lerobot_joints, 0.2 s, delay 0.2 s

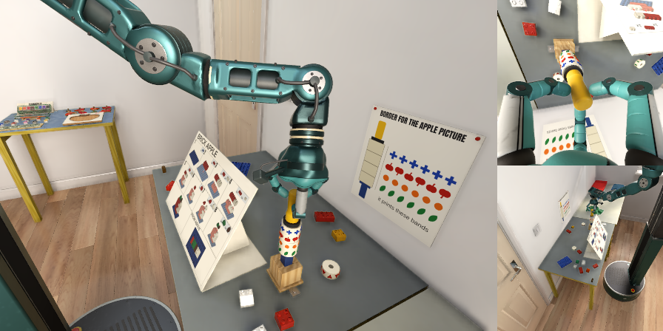R joints 45 48 40 -24 -87 -91, 459 -378 986, 19 21 -96, 65 70 28, 31, tips 0 -24 136, 21 12 137, -20 12 136. Torso joints 844. Base. Camera 102 -653 1304, 56 69 -47, 78 -62 2
{"j1.pos": 44.5, "j2.pos": 47.6, "j3.pos": 40.0, "j4.pos": -23.7, "j5.pos": -87.3, "j6.pos": -90.8, "grip.pos": 21, "thumb_x.pos": 0.0, "thumb_y.pos": -24.2, "thumb_z.pos": 135.9, "index_x.pos": 20.9, "index_y.pos": 12.1, "index_z.pos": 136.7, "middle_x.pos": -20.4, "middle_y.pos": 11.8, "middle_z.pos": 136.0, "t1.pos": 843.7, "forward.pos": 0.0, "left.pos": 0.0, "turn_left.pos": 0.0}

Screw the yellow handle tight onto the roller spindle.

{"j1.pos": 44.7, "j2.pos": 45.7, "j3.pos": 43.8, "j4.pos": -14.6, "j5.pos": -70.5, "j6.pos": -141.5, "grip.pos": 21, "thumb_x.pos": 0.0, "thumb_y.pos": -24.2, "thumb_z.pos": 135.9, "index_x.pos": 20.6, "index_y.pos": 11.4, "index_z.pos": 135.8, "middle_x.pos": -20.4, "middle_y.pos": 11.6, "middle_z.pos": 136.1, "t1.pos": 843.7, "forward.pos": 0.2, "left.pos": 0.0, "turn_left.pos": 0.0}
